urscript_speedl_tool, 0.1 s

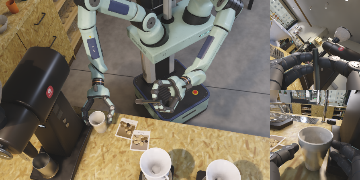R -295 1085 631, 2 33 -94, -100 0 -2, 81, tips 0 -53 177, 15 51 178, -15 51 178. L -13 909 599, -70 -25 -67, -29 -76 59, 8, tips 0 18 158, 15 -12 159, -15 -13 159. Camera 1148, -9 80 59, 99 11 0

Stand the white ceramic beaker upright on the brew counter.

speedl(in_tool([0.003, -0.003, 0.006, 0.00, 0.00, 0.00]), a=5) # right
rq_move(118) # right
set_thumb([0.000, 0.000, 0.000]) # right
set_index([0.000, 0.000, 0.000]) # right
set_middle([0.000, 0.000, 0.000]) # right
speedl(in_tool([0.000, 0.000, 0.000, 0.00, 0.00, 0.00]), a=5) # left
rq_move(255) # left
set_thumb([0.000, 0.000, 0.000]) # left
set_index([0.000, 0.000, 0.000]) # left
set_middle([0.000, 0.000, 0.000]) # left
